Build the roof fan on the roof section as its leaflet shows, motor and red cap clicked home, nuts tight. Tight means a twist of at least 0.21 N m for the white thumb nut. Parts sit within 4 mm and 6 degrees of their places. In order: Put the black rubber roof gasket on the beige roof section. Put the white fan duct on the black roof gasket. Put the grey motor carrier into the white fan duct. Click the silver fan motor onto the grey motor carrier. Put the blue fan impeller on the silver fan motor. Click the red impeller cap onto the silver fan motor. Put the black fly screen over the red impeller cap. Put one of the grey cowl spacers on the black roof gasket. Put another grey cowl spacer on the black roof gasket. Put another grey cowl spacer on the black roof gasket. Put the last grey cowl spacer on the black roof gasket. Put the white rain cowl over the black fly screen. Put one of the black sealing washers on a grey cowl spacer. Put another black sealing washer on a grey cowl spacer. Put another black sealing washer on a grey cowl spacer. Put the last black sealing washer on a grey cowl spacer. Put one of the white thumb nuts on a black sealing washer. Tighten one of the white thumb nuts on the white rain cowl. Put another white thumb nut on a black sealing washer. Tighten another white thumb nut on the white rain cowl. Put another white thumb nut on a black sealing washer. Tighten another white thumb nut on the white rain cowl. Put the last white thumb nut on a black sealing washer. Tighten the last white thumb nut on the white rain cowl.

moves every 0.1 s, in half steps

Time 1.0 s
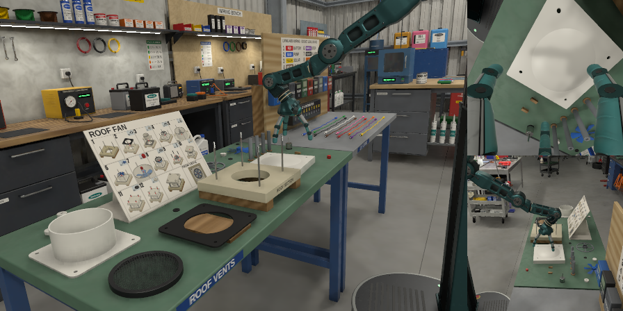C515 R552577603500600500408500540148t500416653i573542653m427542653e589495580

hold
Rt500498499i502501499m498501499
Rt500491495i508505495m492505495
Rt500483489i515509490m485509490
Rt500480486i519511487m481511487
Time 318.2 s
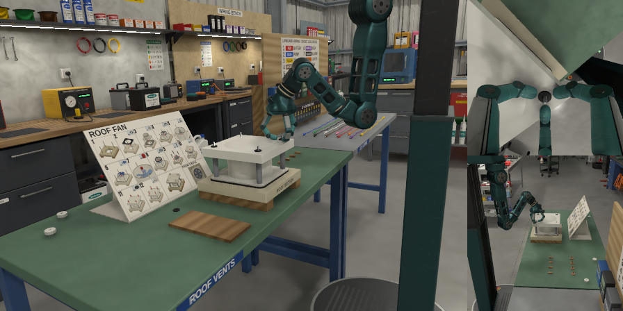C515 R535566533499600500595501468030t500477636i520511636m479512636e602549541

hold
R500482500m500500501
R500464500
R500452500
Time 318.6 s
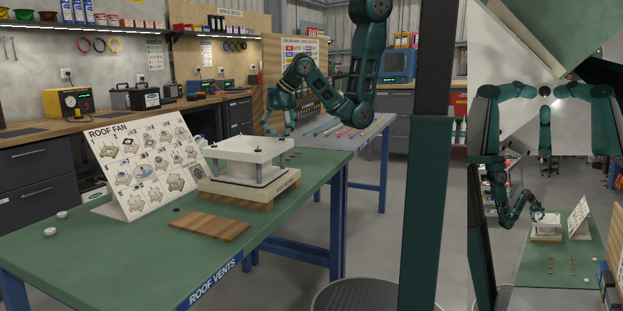C515 R535560534499600500595501468031t500477637i520512637m479512637e600548540

R496450499t500498500i502501500m499501500
R478466498
R458486496
R442498493
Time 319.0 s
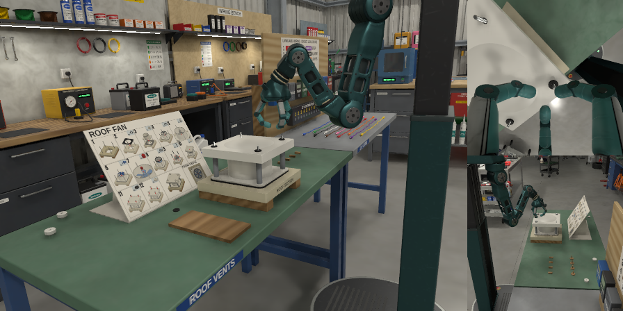C515 R529554533499600500595501468034t500475637i522513637m478513637e590547538

R432500492
R443500491
R460500495
R480500498
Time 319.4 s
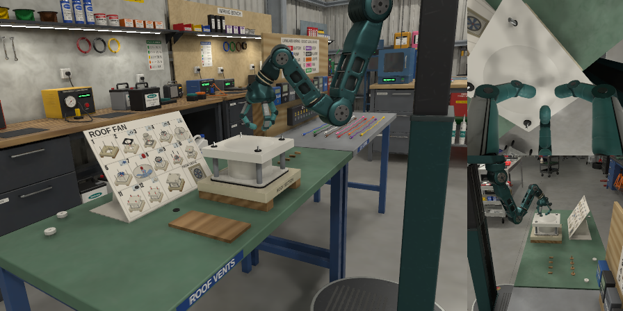C515 R518555531500600500595500469034t500475637i522513637m478513637e580544536

hold
hold
hold
hold
R500494500
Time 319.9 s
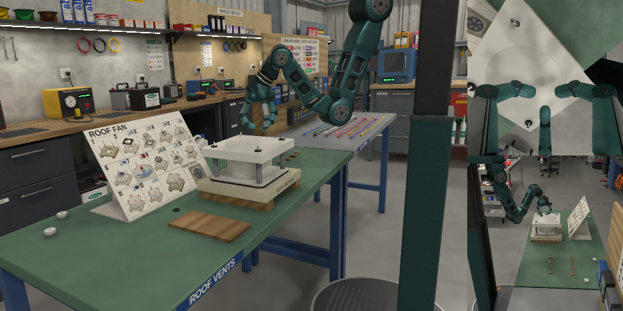C515 R518554532499600500595501468034t500475637i522513637m478513637e580544536

R500488500e500488500
R500488500e502486500
hold
hold
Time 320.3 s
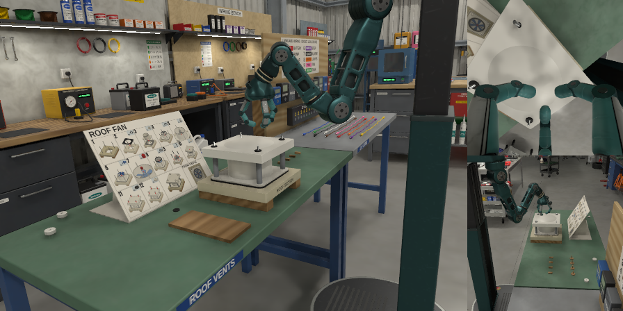C515 R518553531499600500595501468034t500475637i522513637m478513637e580542536

hold
R500500500
hold
B503500500
B512500500
B526500500
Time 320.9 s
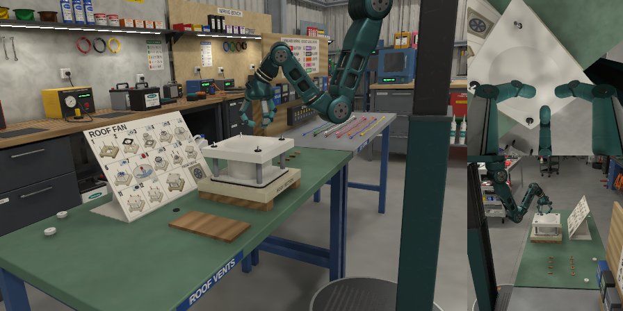C515 R517552532499600501595501468034t500475637i522513637m478513637e578542537

B539500501
B549500501
B556500501
B559500500
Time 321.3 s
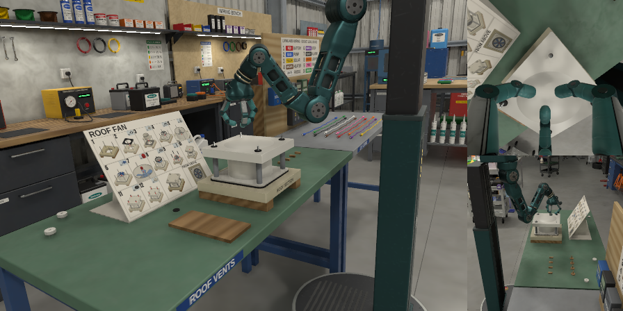C515 R498553543499600500595501469034t500475637i522513637m478513637e561542548

B558500500
B553500501
B545500501
B533500500
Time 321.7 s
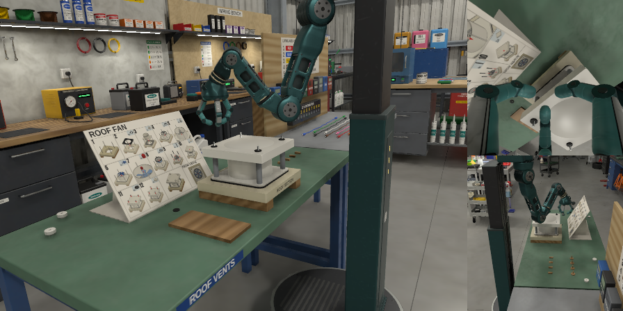C515 R478553555500600500595500469034t500475637i522513637m478513637e541542559

B519500500
hold
hold
hold
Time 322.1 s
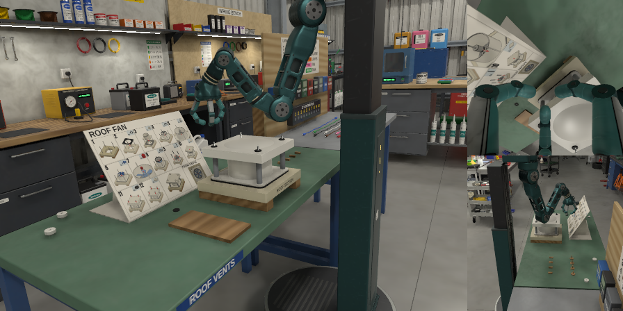C515 R474553557500600500595501469034t500475637i522513637m478513637e536542562

hold
hold
R481508490500496500500
R468512474500492500500
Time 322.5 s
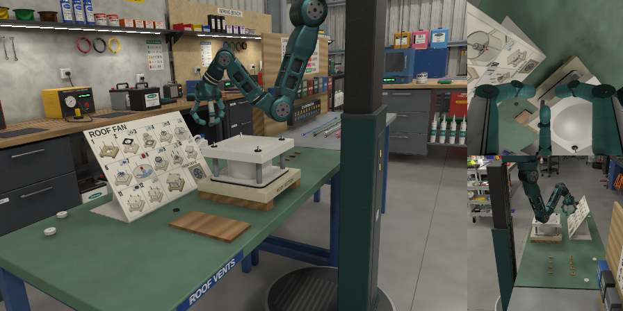C515 R474553557499600500595501469034t500475637i522513637m478513637e536542561

R455518457500486500500
R443524443500482500500
R437530434500480500500
R436532427498480502500
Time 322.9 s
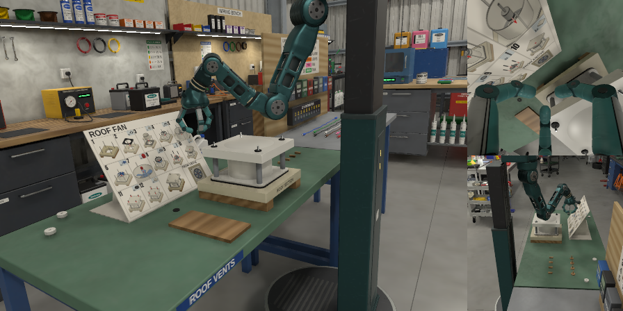C515 R461558544500600501598500482034t500475637i522513637m478513637e530539557

R443534422498478502500
R452536418500478502500
R463540414500476502500
R474544410498476502500
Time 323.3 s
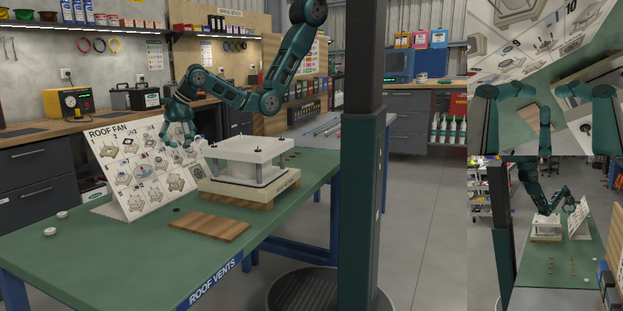C515 R450567527501600501600499499034t500475637i522513637m478513637e523534550

R484546410498476502500
R496546410498474502500
R510548410498472502500
R522548413500474502500
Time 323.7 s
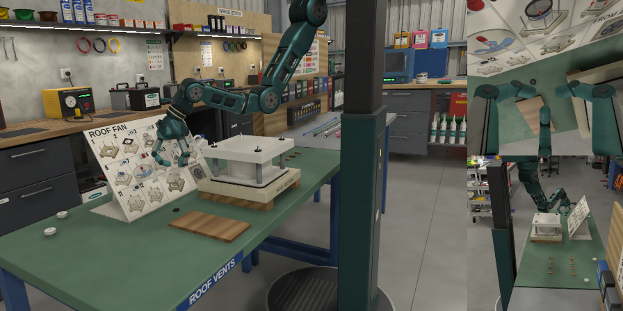C515 R449577507501600500598499518034t500475637i522513637m478513637e522531543

R531546420500476502500
R533540431498478502500
R527532450498482500500
R520522469498488500500
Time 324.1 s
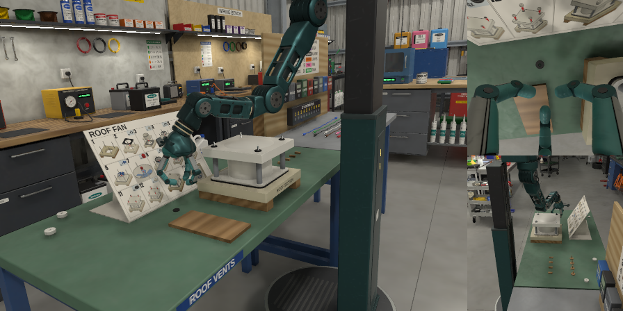C515 R455585493500600501594500533034t500475637i522513637m478513637e524530538

R511510486498494500500
hold
hold
hold
R500498500
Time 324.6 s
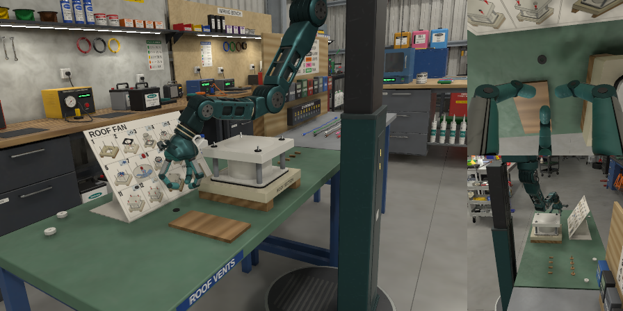C515 R457587490500600500593500537034t500475637i522513637m478513637e525530537

R500492500e500492500
R500488500e500486500
R500492500
hold
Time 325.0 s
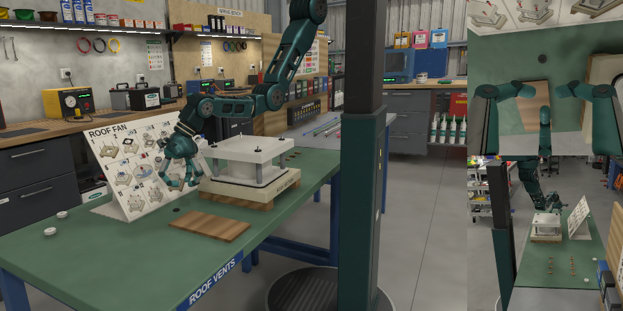C515 R457585490500600500593500537034t500475637i522513637m478513637e525529537

hold
B503500500
B514500500
B527500500
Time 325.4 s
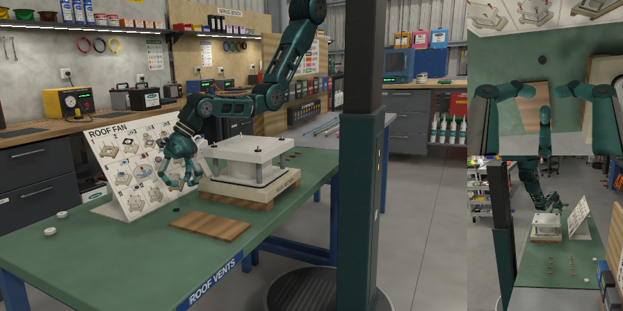C515 R456585490500600500593500537034t500475637i522513637m478513637e523529539

B532500500
B525500500
hold
hold
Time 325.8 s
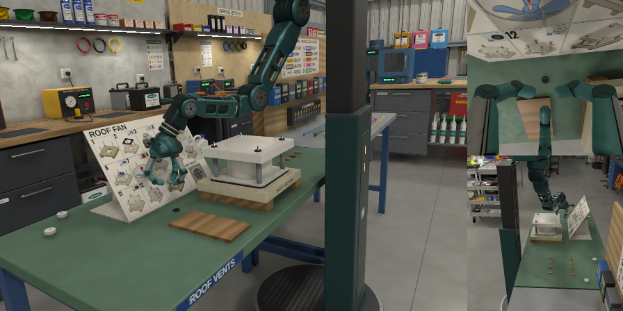C515 R444586497501600499593499536034t500475637i522513637m478513637e514529544

hold
R509496496502500502500
hold
hold
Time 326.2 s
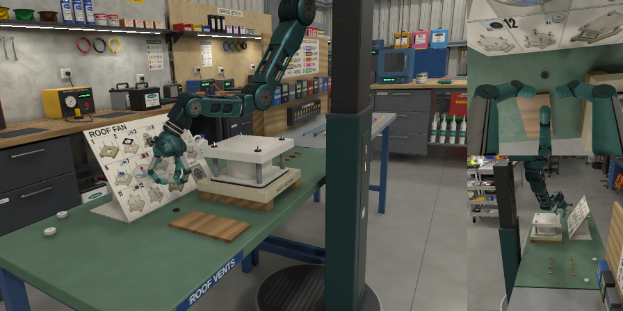C515 R447585496500600500593500537034t500475637i522513637m478513637e515529543

hold
hold
hold
hold
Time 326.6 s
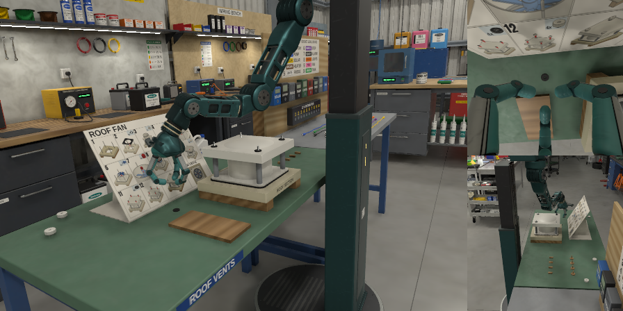C515 R446586496500600500593500536034t500475637i522513637m478513637e515529543

R500516500
R500532500
R502544498
R505548495
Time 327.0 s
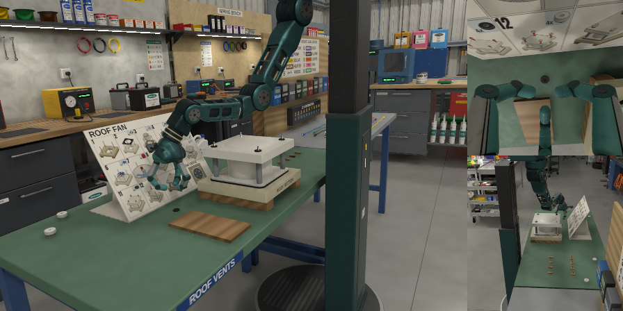C515 R446590496500600500593500536034t500475637i522513637m478513637e515529543

R505542495
R502530498
R500516502
hold
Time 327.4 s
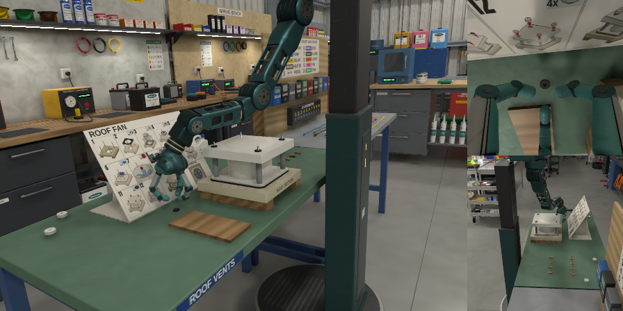C515 R447598495500600500593500537034t500475637i522513637m478513637e514528542

hold
hold
R500512500500500502500
R498526500
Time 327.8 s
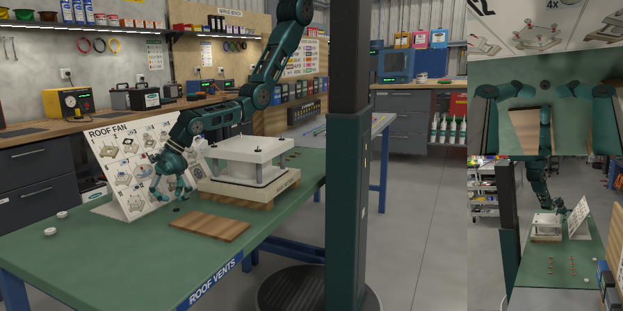C515 R447600496500600500593500536034t500475637i522513637m478513637e514528542

R498532500
R498532500
R500530500
R500526500
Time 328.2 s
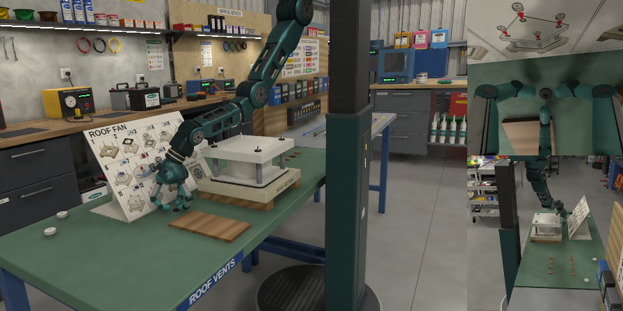C515 R447607496500600500593500536034t500475637i522513637m478513637e512526541

R500514500
hold
hold
Rt500504500i497499500m502499500
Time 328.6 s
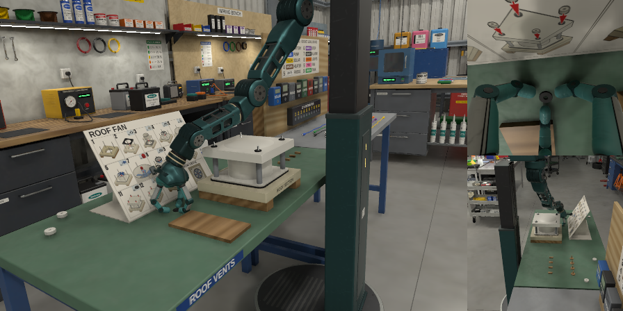C515 R447608495499600500593501537034t500475637i522513637m478513637e511525540

Rt500509500i493496500m507496500
Rt500512500i490494500m510494500
Rt500500499i499499499m501499499
Rt500501499i496498498m503498498
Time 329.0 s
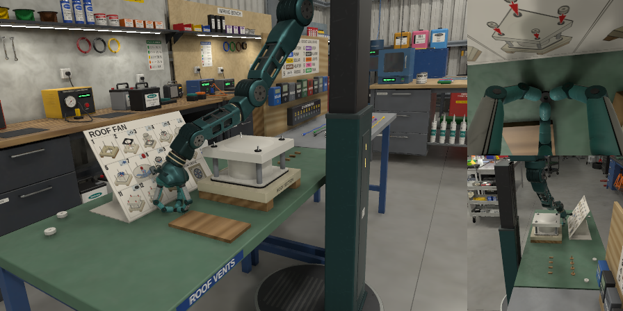C515 R447608496499600500593501537019t500483636i516509636m484509636e511525540

Rt500502498i496498497m504498497
Ri494497497
Rt500500501i500500502m500500502
Rt500500499i499499500m501499500
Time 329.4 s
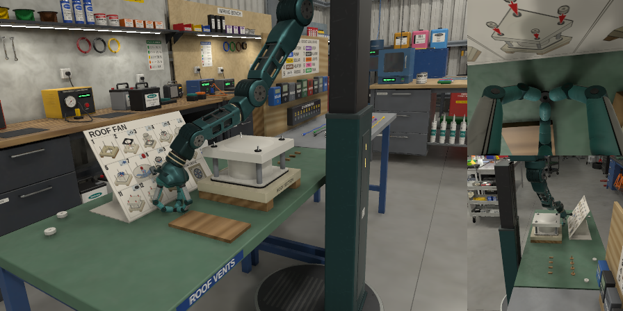C515 R447608496499600500593501537016t500484636i514508635m486508636e511525540

Rt500502499i496498498m504498498
R500500500t500502498
hold
hold
hold
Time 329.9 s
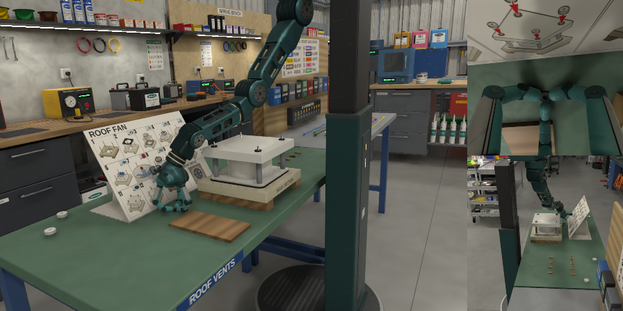C515 R447608495499600500593501537016t500484635i514508636m486508636e511525540

R500480500
R500456502
R502436513500504500500
R503422527500510500500t500503499
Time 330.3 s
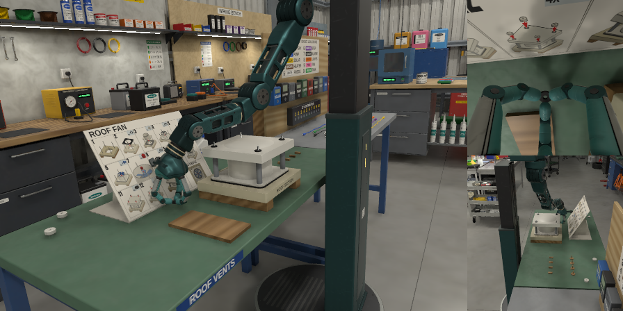C515 R447600496499600500594501535016t500484635i514508636m486508636e515529543

R507420548500518500500t500503498i495497496m505497496
R512426567500526498500t500504498i494497496m506497496
R515428576500530498500
R516428578502530498500
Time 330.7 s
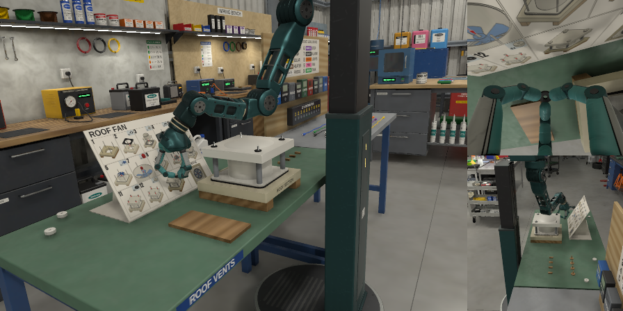C515 R449583510499600499598501518016t500484636i514508636m486508636e521535551

R521428575502530498500
R522430571502530498500
R519438562502528498500
R519448554500524498500
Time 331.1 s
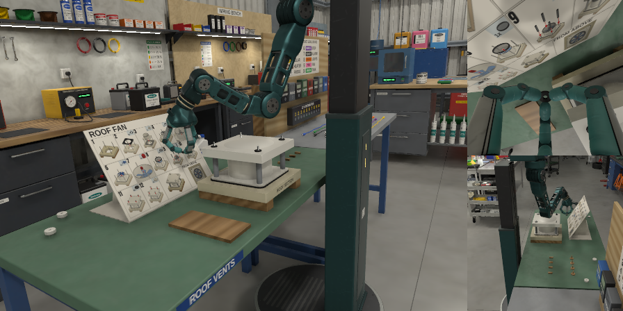C515 R453569523499600500600501499016t500484636i514508636m486508636e524537556

R518466546500520498500
R517482542502520498500
R524494549502524498500
R532502561500528498500
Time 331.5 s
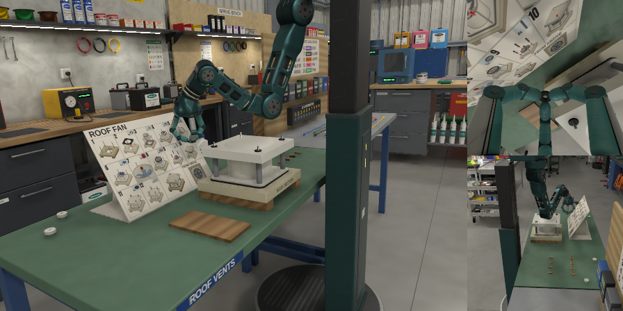C515 R458563535499600500598501480016t500484636i514508636m486508636e526539559

R537508566500532498500
R541510566500534500500
R542510561502532500500
R541508554502530498500
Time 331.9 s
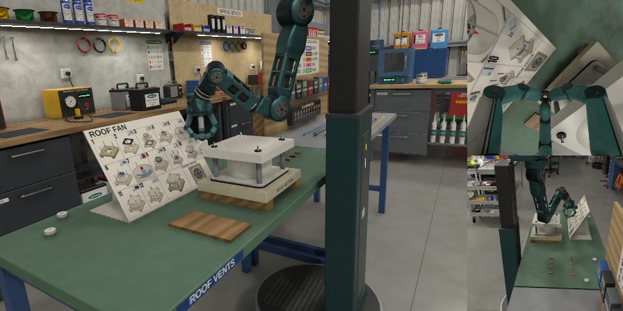C515 R467565549499600499590501457016t500484636i514508636m486508636e534542565

R531506540500524498500
R522506526500516498500
R512504512502508498500
hold
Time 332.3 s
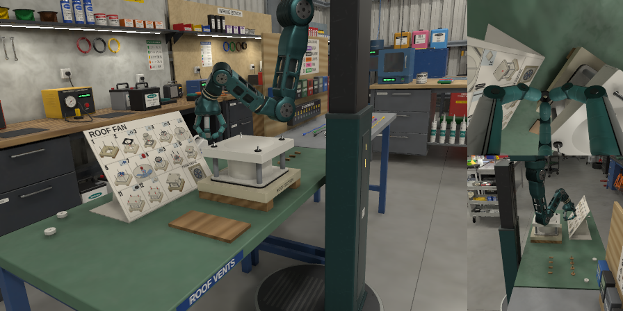C515 R473566556500600500584500445016t500484636i514508636m486508636e539544568

hold
R500498500
R500488500e500490500
R500472500e500472500
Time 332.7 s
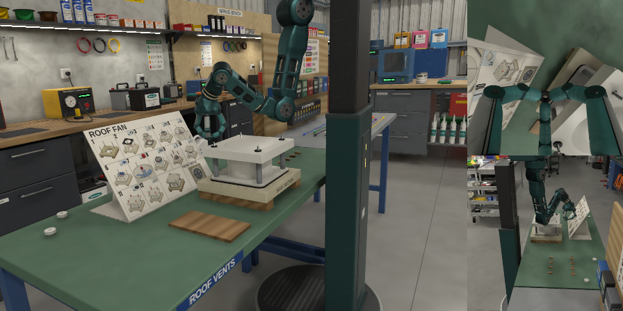C515 R473565556500600500584500445016t500484636i514508636m486508636e539543568

R500460500e500460500
R500456500e500458500
R500460500e502458500
R500472500e504468501
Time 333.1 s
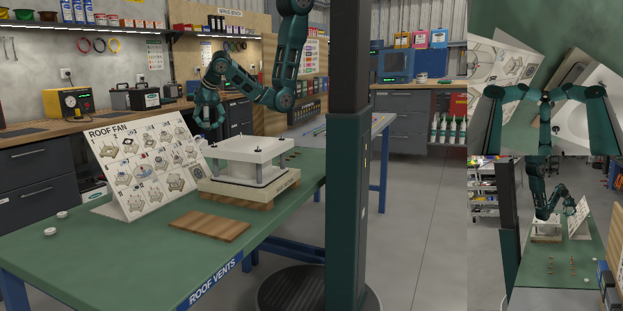C515 R473555556500600500584500445016t500484636i514508636m486508636e538534568

hold
hold
hold
hold
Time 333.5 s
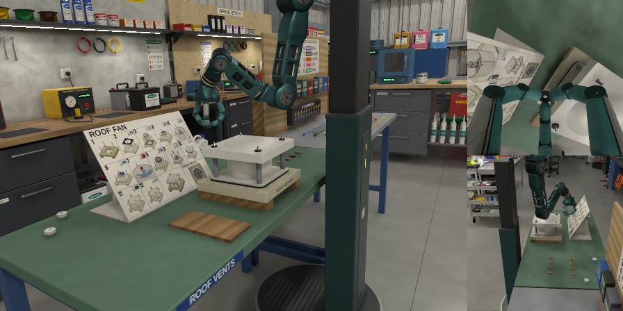C515 R473554556500600500584500445016t500484636i514508636m486508636e539532568

hold
B494500500
B481500500
R502498498 B470500500
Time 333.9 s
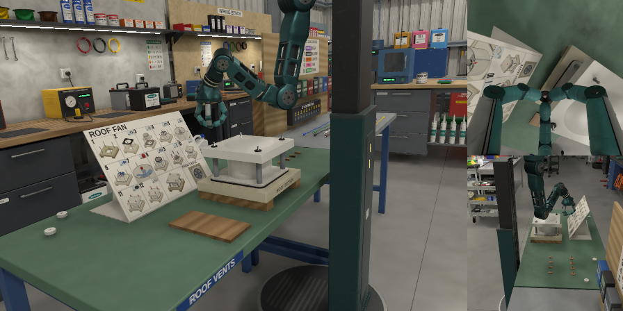C515 R476555554501600500584499445016t500484636i514508636m486508636e542532566

B469500500
B479500500
hold
hold
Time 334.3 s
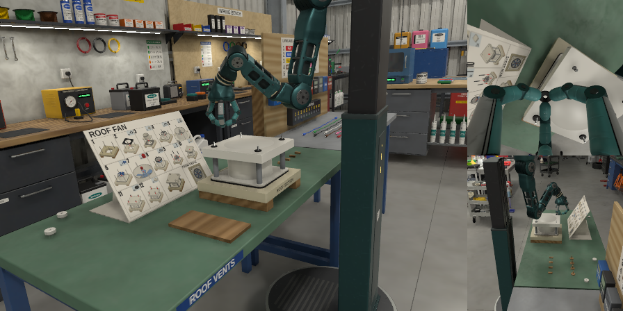C515 R485554548499600501584501445016t500484636i514508636m486508636e550532561

hold
hold
hold
hold
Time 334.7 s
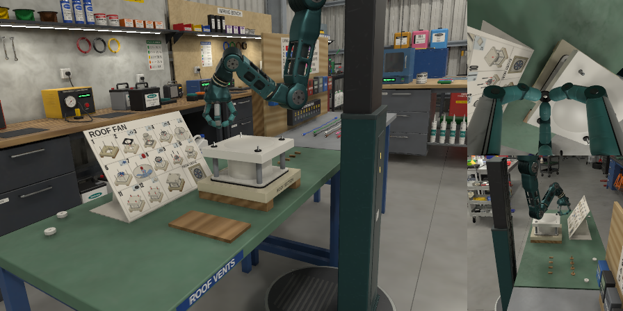C515 R483554550500600500584500445016t500484636i514508636m486508636e549532562

hold
hold
hold
hold
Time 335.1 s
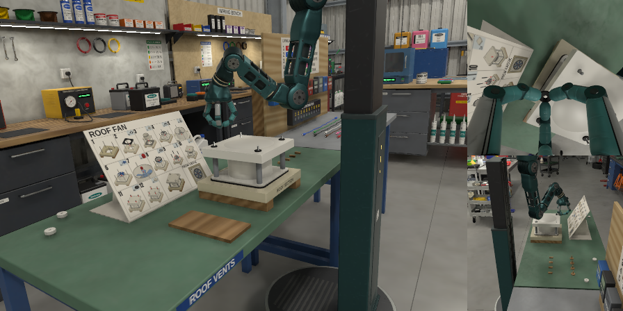C515 R483554550500600500584500445016t500484636i514508636m486508636e549532562

R502500498500494500500
R504498499500486500500
R502498500500478500500
R500500502500472500500
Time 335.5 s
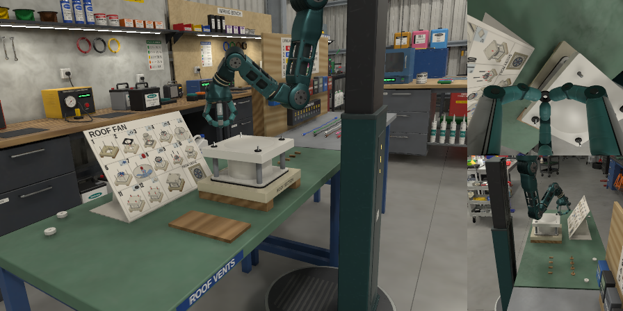C515 R483554549500600500590500456016t500484636i514508636m486508636e550532562

R498502502500468500500
R498500500500468500500
R500498498500472500500
R504500501500480502500
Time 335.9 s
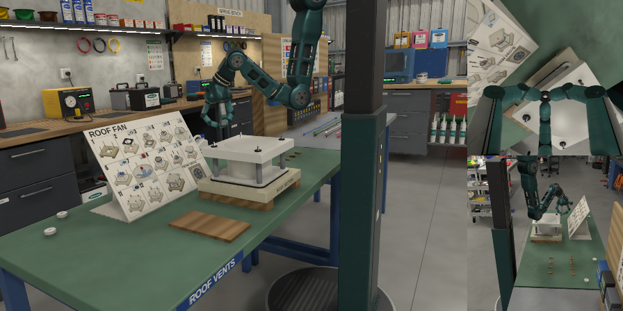C515 R483554550500600501597500477016t500484636i514508636m486508636e552533564

R513500504500496502500
R523500508498512500500
R535500510498524500500
R543500512500530500500
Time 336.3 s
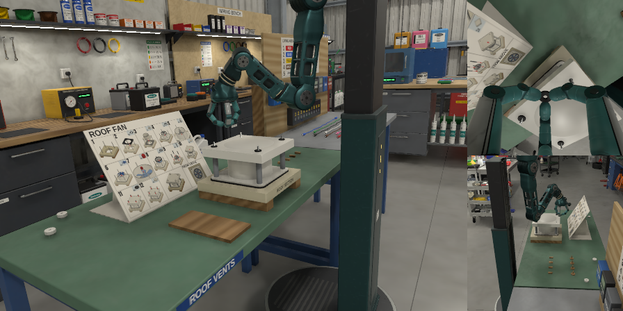C515 R489554551500600500594500467016t500484636i514508636m486508636e557533565

R548500513502532500500
R546500513500532500500
R539502511500526500500
R527506509500518498500
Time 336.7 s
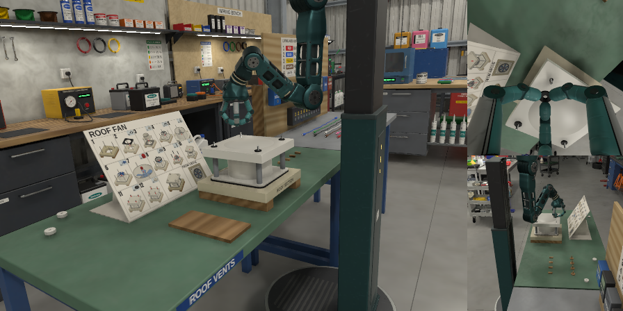C515 R498554554499600500585501448016t500484636i514508636m486508636e563534567

R513518504500510498500t500504497i495497497
R504526501
R500518500
R500506500
